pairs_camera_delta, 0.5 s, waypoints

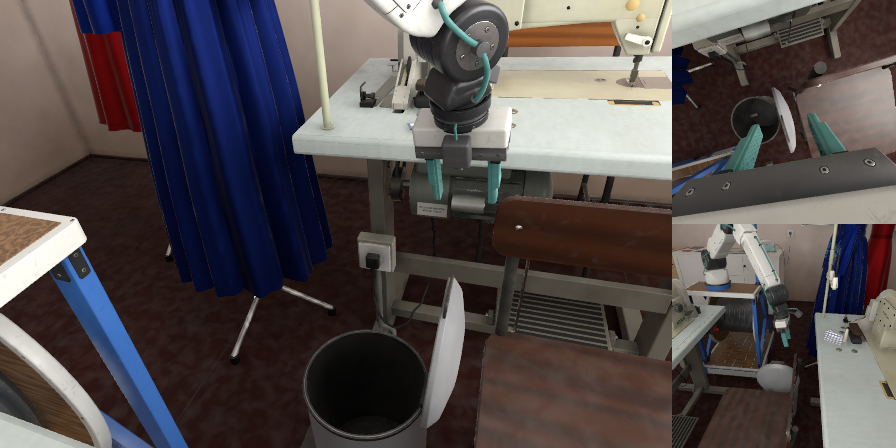R 180 -47 615, 24 68 69, 91 9 -41, 64. Camera 1085, -9 -82 -56

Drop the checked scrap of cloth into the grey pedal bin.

position x=-11 y=-125 z=+68 rotation rx=+13.6 ry=-1.8 rz=-4.3
